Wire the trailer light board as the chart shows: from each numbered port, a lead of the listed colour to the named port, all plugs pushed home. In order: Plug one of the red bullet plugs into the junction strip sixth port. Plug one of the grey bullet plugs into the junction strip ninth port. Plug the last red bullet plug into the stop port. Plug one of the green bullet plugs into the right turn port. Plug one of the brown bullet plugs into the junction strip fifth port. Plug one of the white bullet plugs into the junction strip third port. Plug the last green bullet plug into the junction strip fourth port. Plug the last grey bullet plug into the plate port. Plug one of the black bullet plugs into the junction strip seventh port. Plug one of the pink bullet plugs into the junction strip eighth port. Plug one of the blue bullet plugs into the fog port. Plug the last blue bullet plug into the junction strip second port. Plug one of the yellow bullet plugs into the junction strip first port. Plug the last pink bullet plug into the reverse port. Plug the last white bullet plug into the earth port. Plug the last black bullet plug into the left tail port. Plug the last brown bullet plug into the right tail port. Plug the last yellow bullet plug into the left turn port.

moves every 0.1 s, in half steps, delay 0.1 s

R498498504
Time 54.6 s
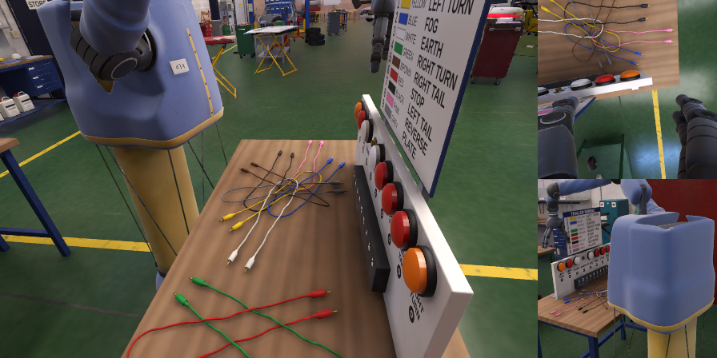C532 R571540470500600500538500592152t500408677i515590678m485590678e479434410

B500497502
B500489507
B500478514
B499467521
B499458526
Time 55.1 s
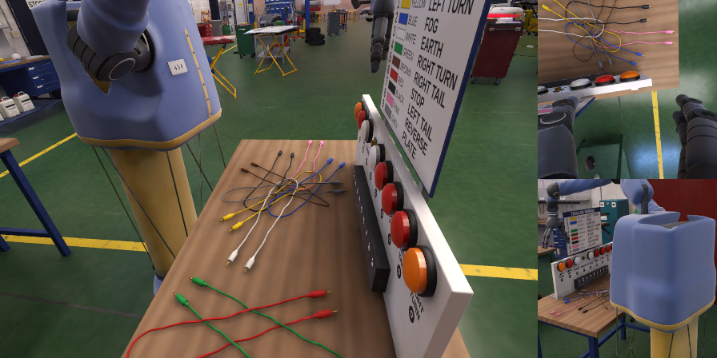C532 R570540470499600500535501594152t500408677i515590678m485590678e480434406

B500451531
B500446533
B500445535
B500446534
B500450531
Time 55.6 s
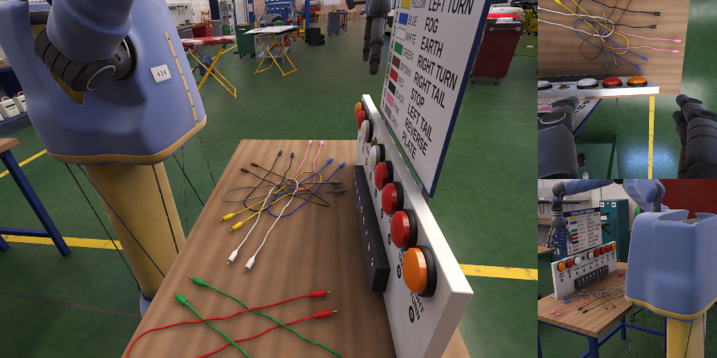C532 R566540465500600500524500597152t500408677i515590678m485590678e483434395

B500455528
B499464523
B499473516
B500485509
hold
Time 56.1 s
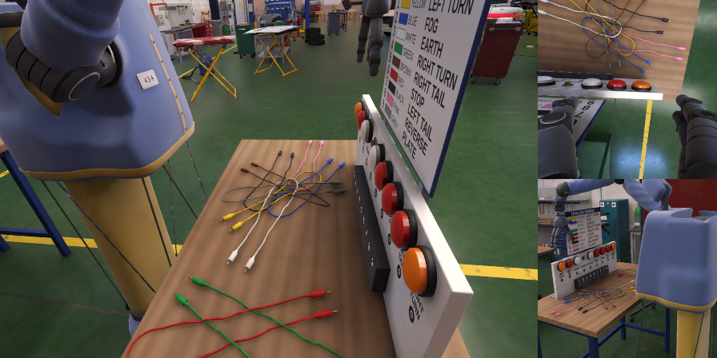C532 R563540462500600500516500599152t500408677i515590678m485590678e488434385

R500498504
hold
hold
hold
R497498499
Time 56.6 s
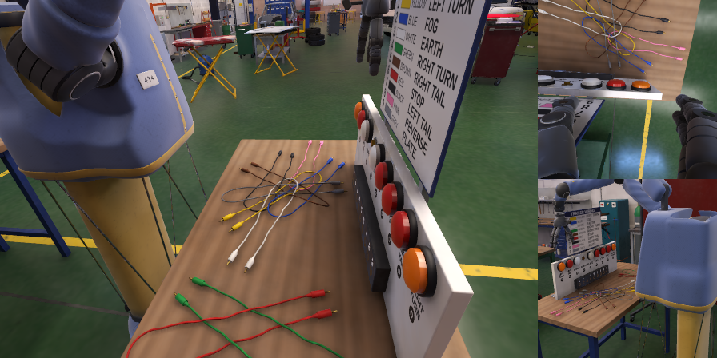C532 R563540463500600500516500599152t500408677i515590678m485590678e487434384

hold
hold
hold
hold
hold
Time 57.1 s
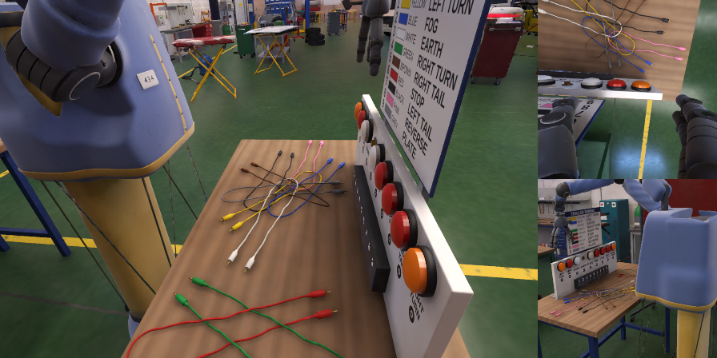C532 R563540463500600500516500599152t500408677i515590678m485590678e488434384

hold
hold
hold
R497492504t500507500i500493500m500493500
R497488504t500512500i500488500m500488500
R497490504t500511500i500489500m500489500
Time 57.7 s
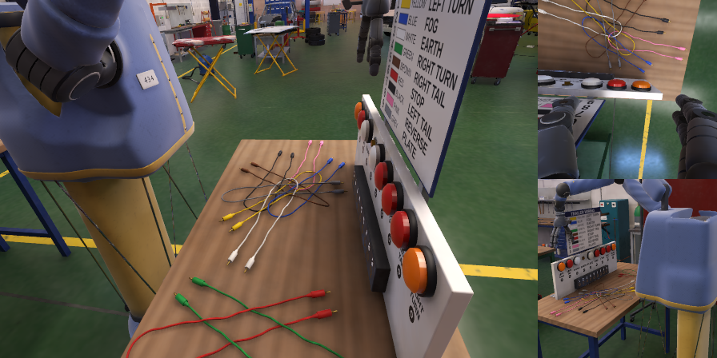C532 R563539463500600500516500599150t500413677i515585679m485585679e487433384

Rt500509499i500490499m500490499
Rt500507499i500489499m500489499
Rt500506500i500489500m500489500
Rt500506500i500488500m500488500
Rt500507500i500488500m500488500
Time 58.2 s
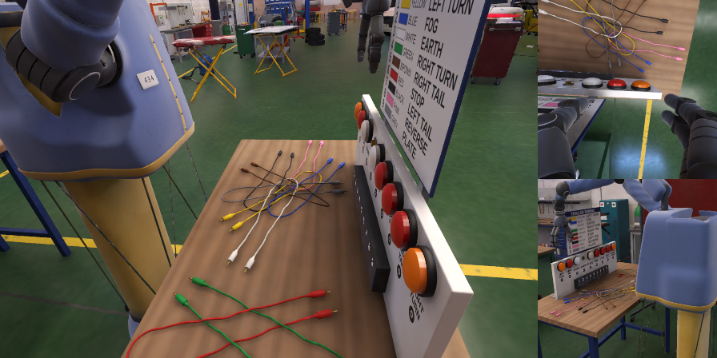C532 R563539463500600500516500599120t500426677i515569678m485569678e487433384

R496496505t500508500i500488500m500488500
Rt500508500i500488500m500488500
R496496505t500509500i500488499m500488499
Rt500509500i500488494m500488494
Rt500510500i500488488m500488488
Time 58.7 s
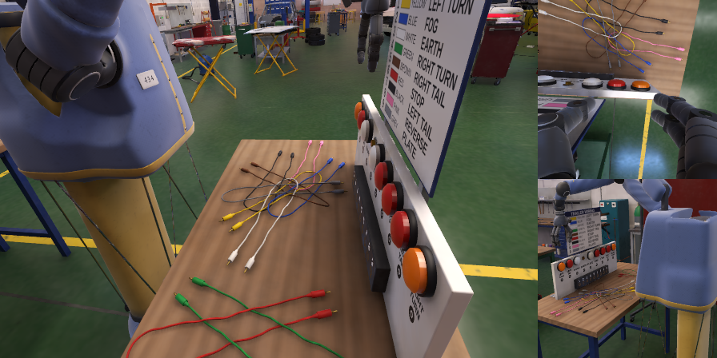C532 R563538463500600500516500599090t500437677i515550678m485550678e487433384

Rt500510500i500487484m500487484
R497496504t500510498i500489488m500489488
R497490504t500512491i500490494m500490494e504496503
R497480504t500512485i500491498m500491498e504484503
R499468503t500512485i500494500m500494500e505474502
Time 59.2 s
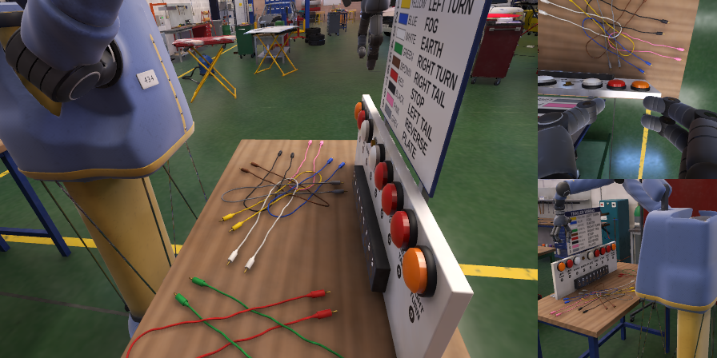C532 R563538463500600500516500599054t500454674i515531661m485531661e487433384

R499458503t500510491i500495500m500495500e505466502
R497448504t500508496i500495500m500495500e502458504
R496442502t500506499e500456504
R496448502t500505500e502460504
R499454503t500507500e504464503
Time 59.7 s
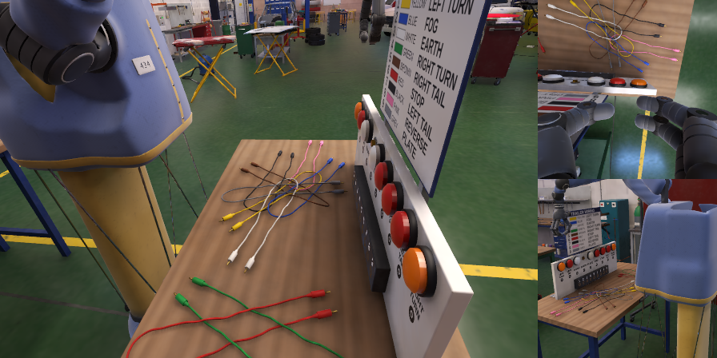C532 R563525463500600500516500599028t500471659i515521660m485521660e486419385

R499462503t500504499i500499499m500499499e505466502
R497460504t500506497i500495498m500495498e505464502
R497456504t500509496i500492497m500492497e505462502
R497452504t500500501i500500501m500500501e504460503
R497456504t500498503i500504502m500504502e505462502
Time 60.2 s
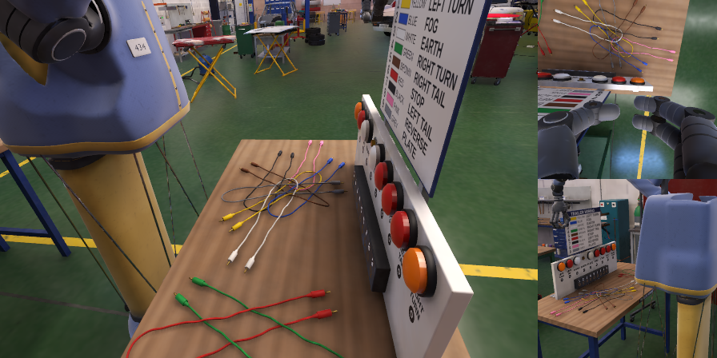C532 R563514463500600500516500599012t500481656i515516658m485516658e486408385

R497454504e505462502
R497454504t500499501e505462502
R496456502e504462503
R496460502e505464502
R497456504e505462502
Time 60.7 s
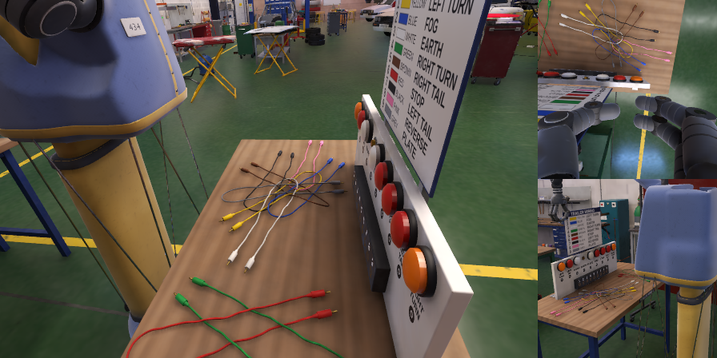C532 R563504463500600500516500599020t500478659i515521660m485521660e486399385

R497452504e504460503
R497456504e504462503
R497462504e505466502
R497470504e510470502
R497482504e509482500
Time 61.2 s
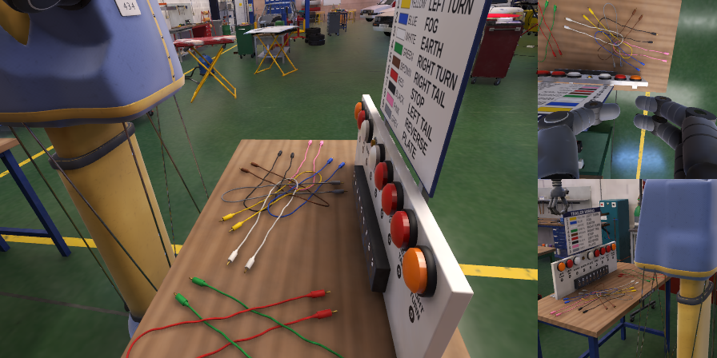C532 R563493463500600500516500599020t500478659i515521660m485521660e486388384

hold
hold
hold
hold
hold
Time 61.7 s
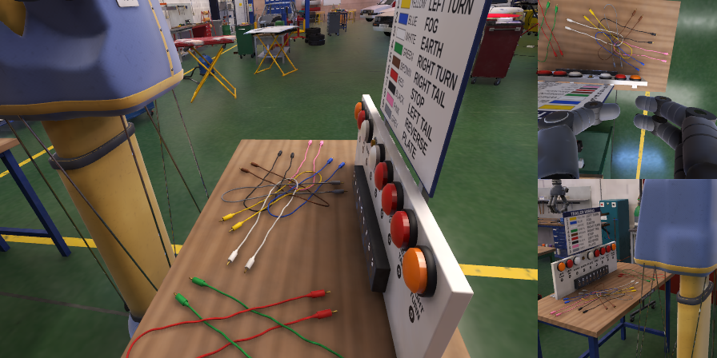C532 R563491463500600500516500599020t500478659i515521660m485521660e487385384

hold
R497506499
R494524492497500499500
R492548484492502498500
R485570476489502497500
R480590470489502497500
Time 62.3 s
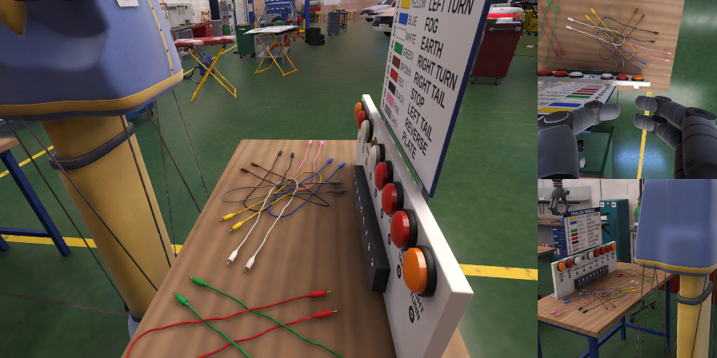C532 R562496461500600497517502599020t500478659i515521660m485521660e488387383

R472604465488502495500
R463618461487502493500
R452628457489500492500
R442634456489500492500
R431636460491498491500e532580462
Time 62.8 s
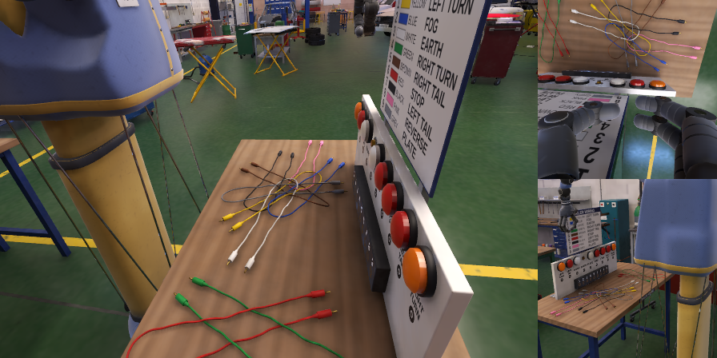C532 R553530449506599486518513598020t500478659i515521660m485521660e497403374

R421634463493498490500e531584461
R411630466494496489500e528584460
R403620470499496489500e524584460
R395610477502496490500e520586457
R393596482504496491500e517584459
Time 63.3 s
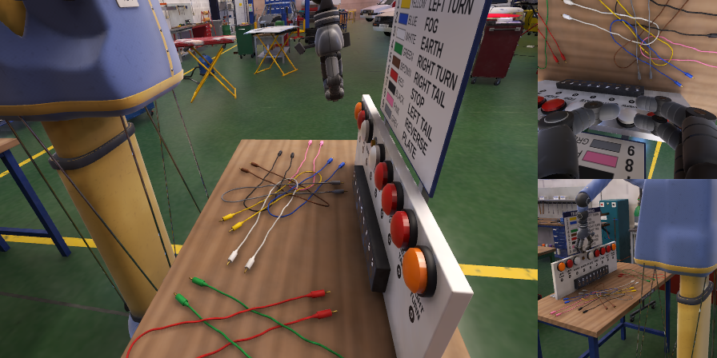C532 R534562440514597482517516597020t500478659i515521660m485521660e503420367

R390582486507496492500e512580459
R395568490510496493500e507574462
R401554496511498494500e504568464
R409542499510498497500
R421532501511498499500
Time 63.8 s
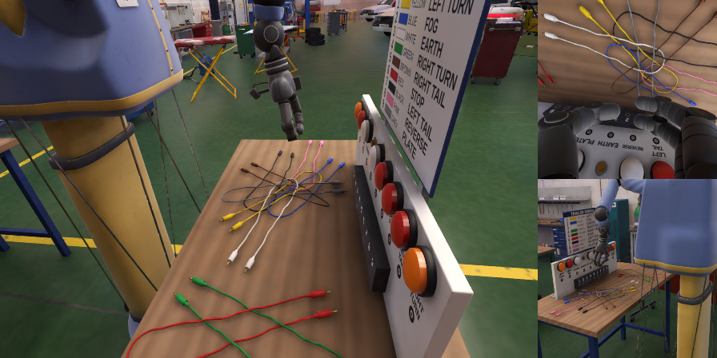C532 R506583436522597489515508599020t500478659i515521660m485521660e506440359

R436522503508498498500
R449514502506500499500
R468506504504500500500
R483502502
hold
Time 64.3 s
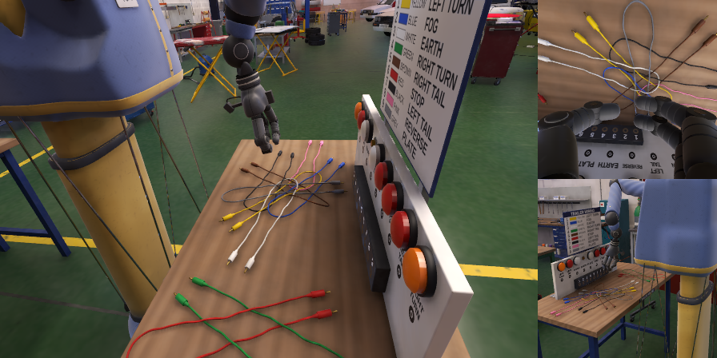C532 R491589436524597497514500599020t500478659i515521660m485521660e507450355

hold
hold
R502492487
R509490466
R516500432500498500500
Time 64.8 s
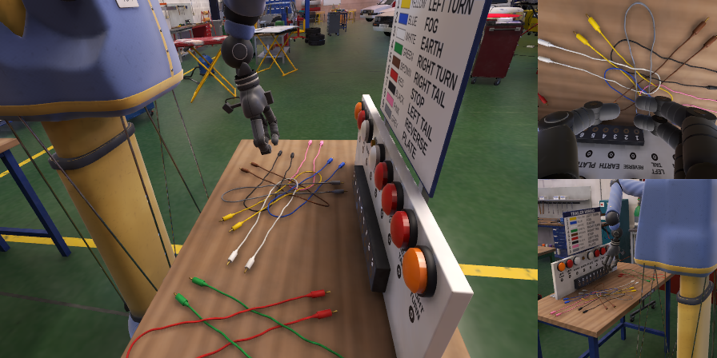C532 R491588434524597497514500599020t500478659i515521660m485521660e506449353

R522514406498496501500
R527524390496492502500e406526358
R530530386494490501500e404524372
R530534386494488501500e398528380
R530536386494488501500e393532389
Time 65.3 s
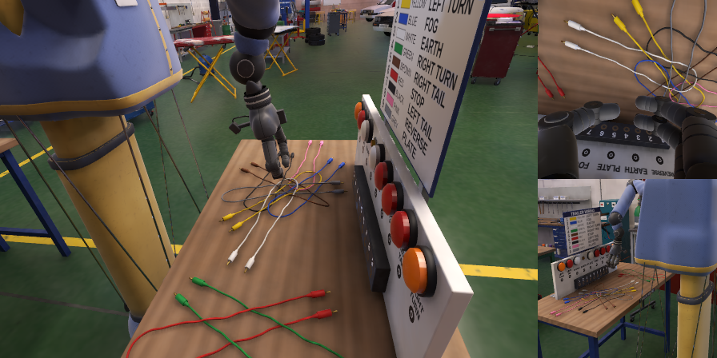C532 R499595404522597495506503600020t500478659i515521660m485521660e481455316

R529538385493488499500e391534397
R530540382493488499500e397532412
R530544382493486499500e400526424
R529546385494486501500e410524437
R528548387494488501500e420530448
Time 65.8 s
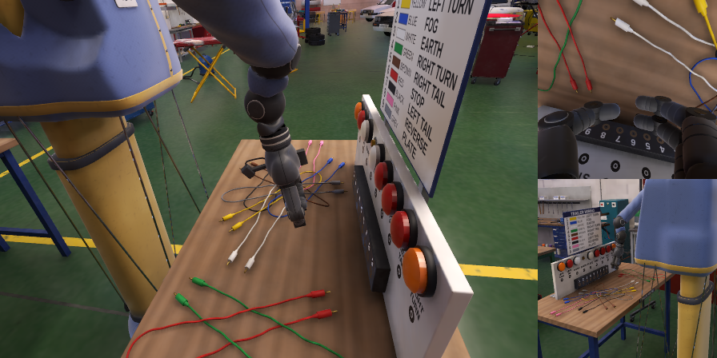C532 R507607372522597493494509599020t500478659i515521660m485521660e456462295

R529550389493490499500e429532456
R525550403495492498500e429542461
R519546422e433560463
R510534451499498498500e448556471
R505518479e468538483
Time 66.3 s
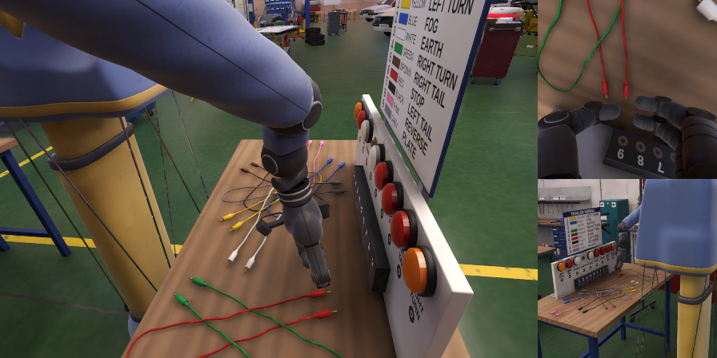C532 R513620348522597491488512599020t500478659i515521660m485521660e440473286

R501506497e483524493
hold
R499498503
hold
hold
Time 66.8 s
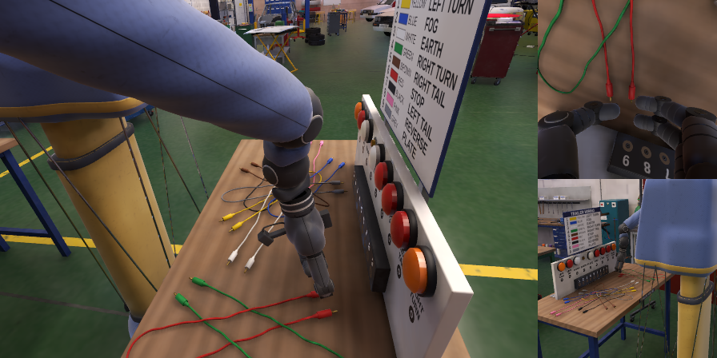C532 R513622348522597491488512599020t500478659i515521660m485521660e438476285

hold
R495504503
R489512506e489522497
R482526505500498500500e478540493
R480538504499496498500
R483542502499496498500
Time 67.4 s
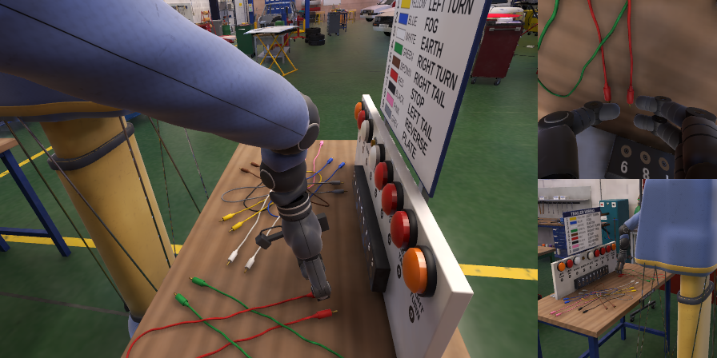C532 R512625348522597491488512599020t500478659i515521660m485521660e436480285

R488534504
R493526504
R496516505
R499508503
R498504501
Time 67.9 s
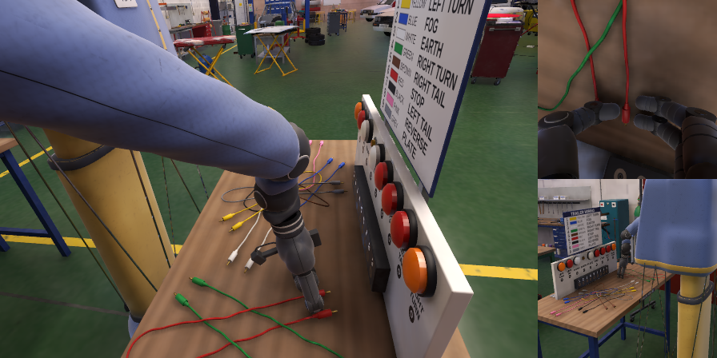C532 R509634348523597491486512598020t500478659i515520659m485521660e436485285

hold
R498504501i500502502
Ri500503502
Ri500503503
Ri500504504
hold
Ri500505504
R497502499i500505505
R497500499t500505500i500500504m500496500
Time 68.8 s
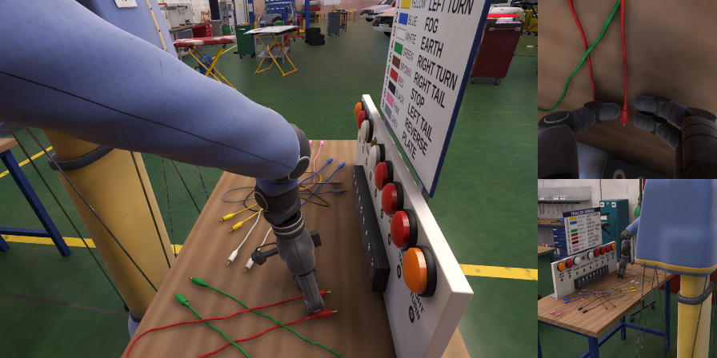C532 R509634349523597492486512598020t500477659i515519658m485521660e436485285

Ri500497502m500495500
Rt500505500i500496501m500495500
Rt500504500i500495501m500495500
Rt500503500i500496501m500495500
Rt500503500i500496501m500495500
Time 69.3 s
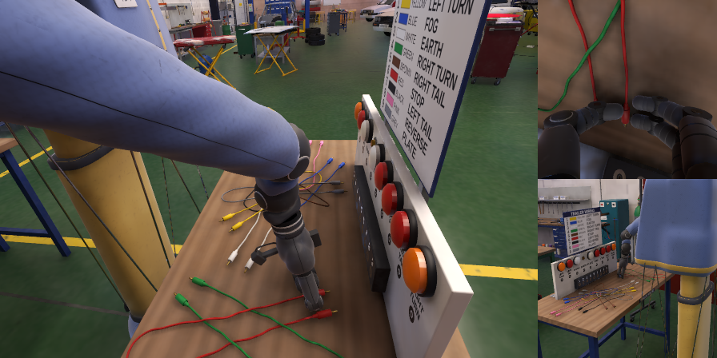C532 R509634348523597492486512598010t500483659i515516659m485515660e436485285

R498500501t500498500i500496501m500495500
Ri500496501m500500499
Ri500496501m500500499
Rt500501499i500501500m500498499
Rt500504498i500500499m500496499
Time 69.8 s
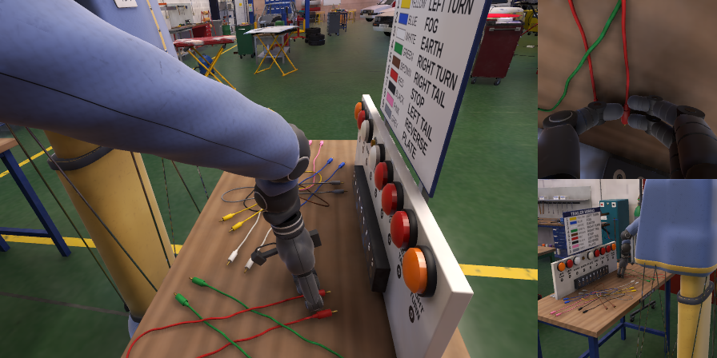C532 R509634348523597492486512598005t500483659i515509659m485512660e436485285

Rt500505497i500500499m500495498
Rt500505498
R498490501t500505498i500499500
R498484501t500506498i500498500m500494498
R499476503t500506497i500497499m500493497
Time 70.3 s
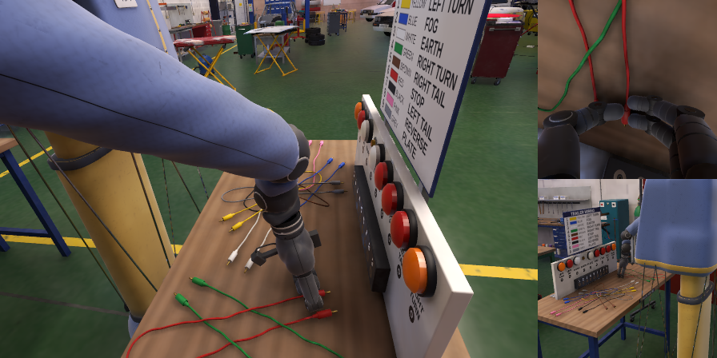C532 R509634348523597491486512598004t500484658i515509659m485512661e436485285

R497472504
R497466504
R499464503e493480495
R501468502
R499476503
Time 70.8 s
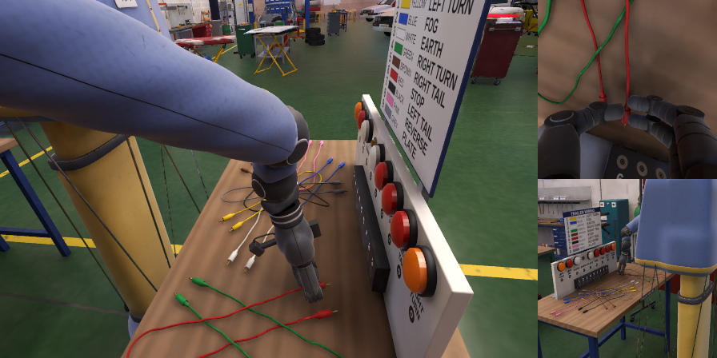C532 R509626348523597491486512598004t500484659i515509659m485512661e434481284

R496486502
hold
hold
R499498503
hold
hold
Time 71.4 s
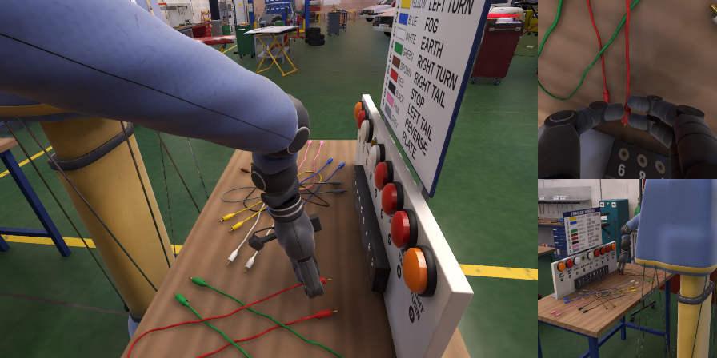C532 R509624348523597491486512598004t500484659i515509659m485512661e433480283

R500480509
R501464520500502500500
R509458554504510500500
R518464593507518501500e567496528
R528484616509522500500t500506497e598502548
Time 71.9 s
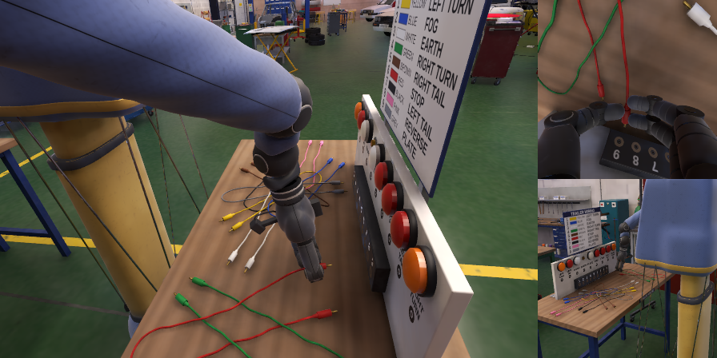C532 R511618356523597493491510599004t500484659i515509659m485512661e436479284

R536504623510524497500t500507497i500496498m500492496e603518556
R542520616510526497500t500507496m500491496e597532559
R545526601510524497500t500508496i500495498e584534555
R543524572508516498500m500491495e560530545
R536520542e537518528
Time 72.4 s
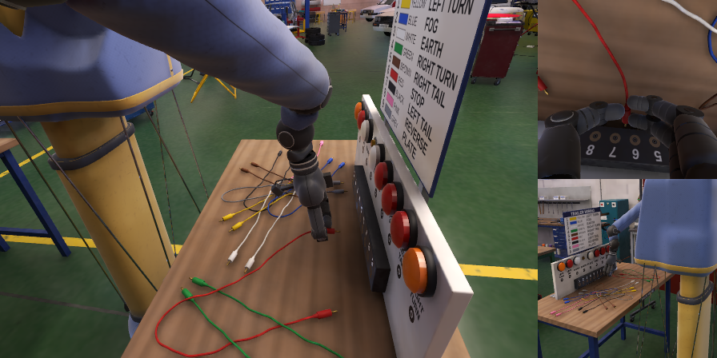C532 R523622386523597496513501599003t500485659i515509660m485512662e466485302

R525510516502502499500
R514502506m500491495
R505500502t500506497i500497498m500492496
hold
hold
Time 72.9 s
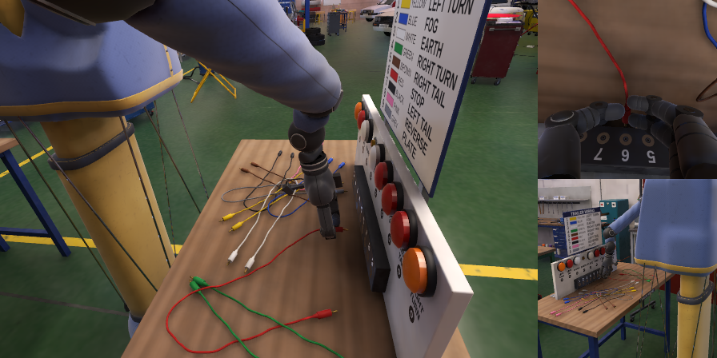C532 R527624388524597496514500599003t500485659i515509660m485512662e469486305

hold
hold
R508496502
R517494502
R523492501501500497500
R523492501
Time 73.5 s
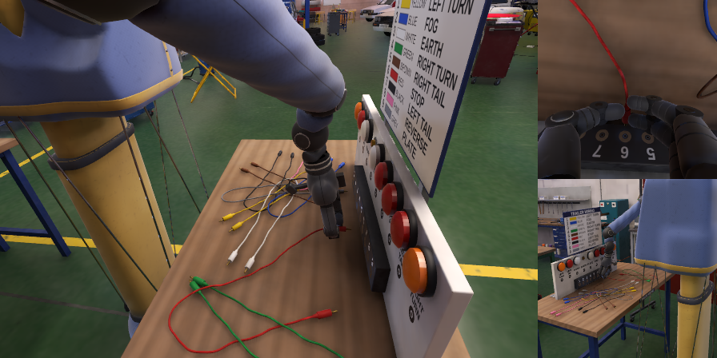C532 R529624388524597496514500599003t500485659i515509660m485512662e469486305

R521494500
R516496500
R512498501
R510498502
R509500500
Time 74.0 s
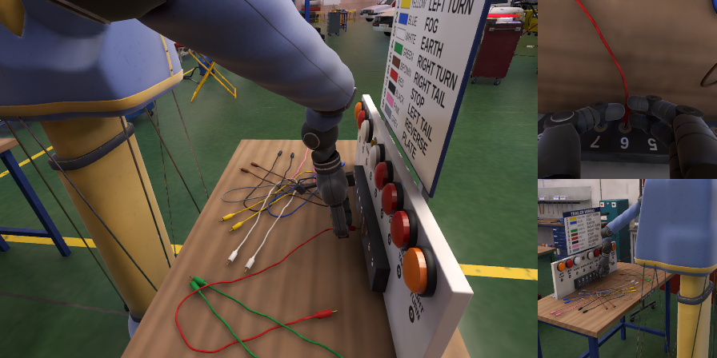C532 R534623387525597497514500599003t500485659i515508660m485512662e470486306

R507500501
R505500502
R505498502
R505498502t500507497i500496498m500491496
Rt500508496i500496497m500491495
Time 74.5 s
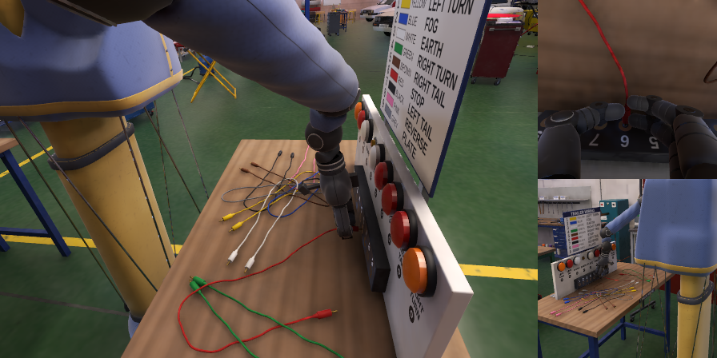C532 R536624387525597497514500599003t500485659i515509660m485512662e471486306

Ri500495497m500490495
hold
Rt500506497i500496498m500492496
hold
hold
hold
